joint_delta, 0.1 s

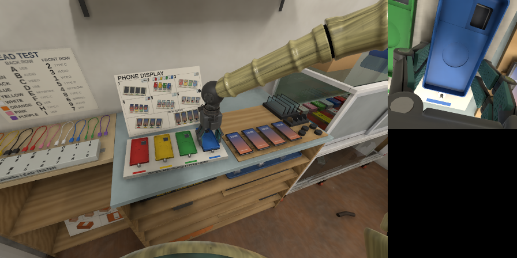R joints 133 24 42 114 -59 -54 49, 653 -66 894, 0 0 -100, 25 -97 0, 75. Torso joints 534. Base. Camera 135 0 1392, 76 0 -65, 1 -100 0

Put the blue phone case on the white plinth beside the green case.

R498498497502496507503494 B500500500
